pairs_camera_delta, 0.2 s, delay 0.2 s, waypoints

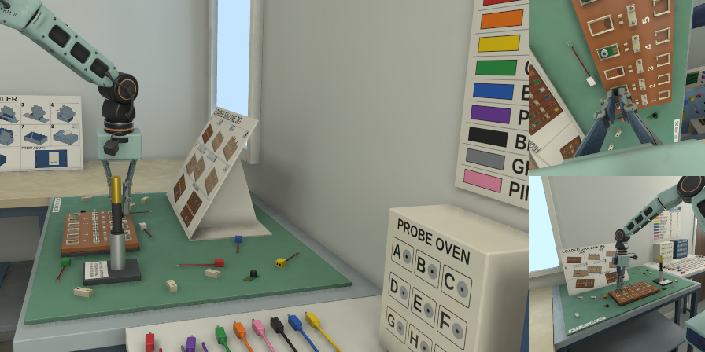R -338 70 1195, -8 94 33, -94 4 -33, 10. Base. Camera 374, 3 -98 -20

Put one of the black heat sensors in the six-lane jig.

position x=+1 y=+1 z=+0 rotation rx=-0.5 ry=+0.3 rz=-0.1 grip=+14 | base forward=+0 left=+0 turn_left=+0.0
